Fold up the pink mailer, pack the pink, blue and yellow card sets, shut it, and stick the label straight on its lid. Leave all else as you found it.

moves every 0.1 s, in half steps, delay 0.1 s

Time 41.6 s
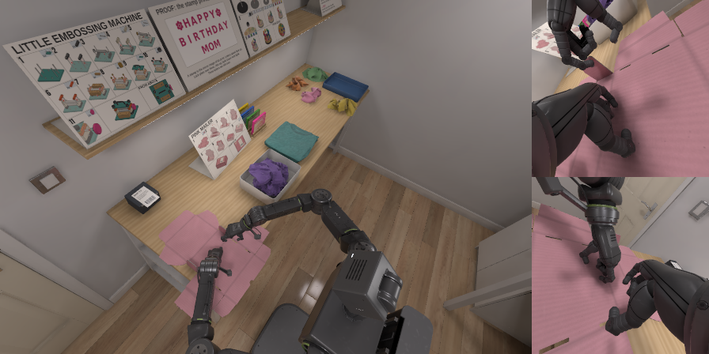C550 R494774375492599491402490480029t513511591i513567592m506537563r492534556l482533550e588726409 L479791358500600501494501400028t513488590i513433591m506463563r491466555l482467550e483733263

R603512420516508506500 Lt501501500
R596520413522508515500
R591526409525508520500
R585530408528510525500
R577534413528510527500e518578466 Lt501502500
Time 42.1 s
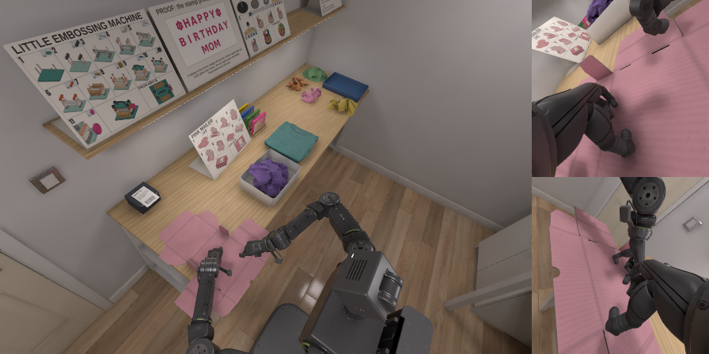C550 R513777360485599505402486484029t513511591i513567592m506537563r492534556l482533550e601732410 L479791358500600501495501400028t513488590i513433591m506463563r491466555l482467550e483733263

R555546438525508531500e522576464
R532552462524504532500
R517542482517500522500 Li500500502
hold
R503508498502500503500
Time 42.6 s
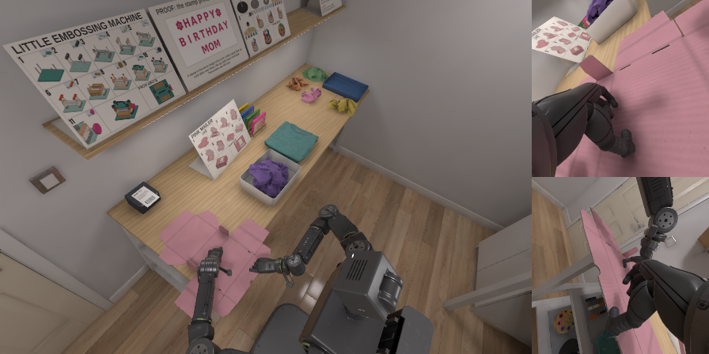C550 R524786349464590524407467484029t513511591i513567592m506537563r492534556l482533550e606747403 L479791359500600500495500400028t513488590i513433591m506463563r491466555l482467550e483733263

hold
Lt501502501
R499504498
R496522498500498500500 Li500499502
R490538499
R483534507 Lt500502500
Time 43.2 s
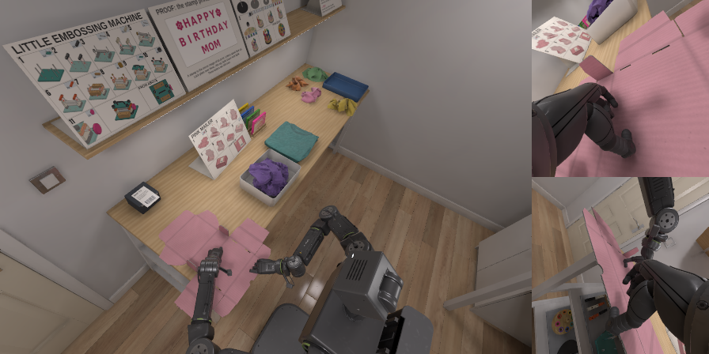C550 R524788349464590524407467484029t513511591i513567592m506537563r492534556l482533550e607748402 L479791359499600500495500400028t513489591i513433591m506463563r491466555l482467550e483733263

R476518514
R478498514501500502500
R485484510502500503500 Lt501503500i500498502
R492470506503500505500
R492460506503500505500t500501500e489482509
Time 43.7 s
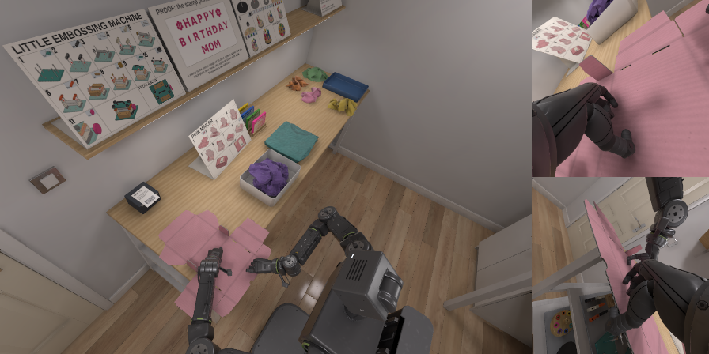C550 R520791351463590524407466484029t513510591i513567592m506537563r492534556l482533550e606749402 L479791359500600501495501400028t513489590i513433591m506463563r491466555l482467550e483733263

R485450510
R476446514 Li500497502
R464446521t497502499 L502518496499500498500
R454452528t496503499
R445462534498500497500t495503499
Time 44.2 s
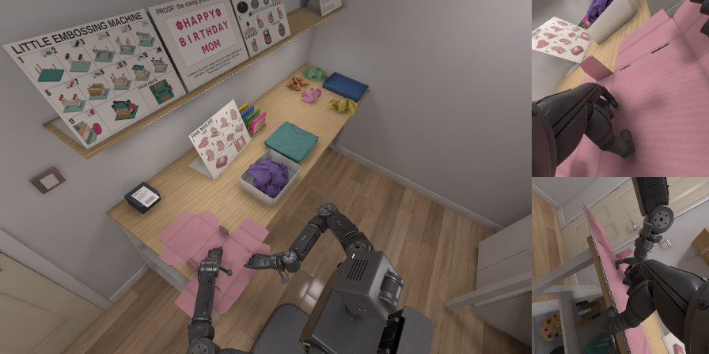C550 R517783352461588526408464483030t516509591i513567592m506537563r492534556l482533550e603744404 L479790359499600500495500400028t513489590i513433592m506463563r491466555l482467550e483733263

R440474537496500493500
R440488537494500492500t495503498
R440500537494500492500e466474506 Li500496501
R447510535493500490500t495503498
R453518531493500490500
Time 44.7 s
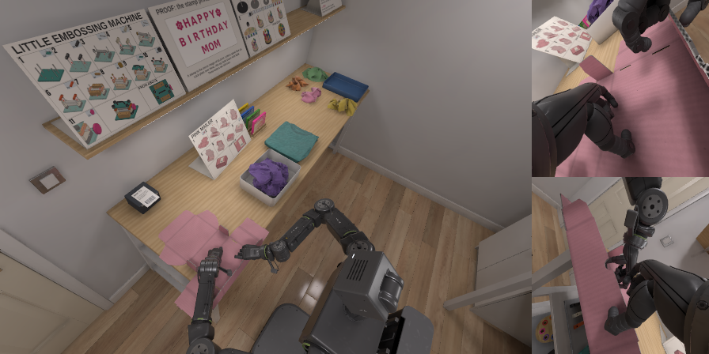C550 R505777360465591523407468484029t513511591i513567592m506537563r492534556l482533550e597739406 L479791359500600501495501400028t513489590i513433591m506463563r491466555l482467550e483733263

R462524525493500490500t497502499 Lt501504501
R470524520494500492500t498501499 L502516496
R482518512
hold
Rt499500500 Lt503505500i500498502
